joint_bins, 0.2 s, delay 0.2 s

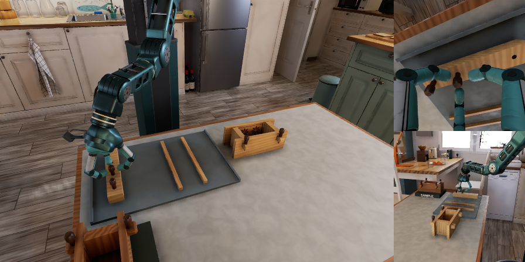R joints 55 31 62 -11 -54 -162, 379 -449 58, 0 0 -100, -36 93 0, 34, tips 0 -25 136, 22 13 136, -22 13 136. Torso joints 729. Base. Camera 899 -566 534, -62 53 -57, 64 77 2

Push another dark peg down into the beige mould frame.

128 128 129 128 128 128 58 128 128 128 128 128 128 128 128 128 128 128 128 128
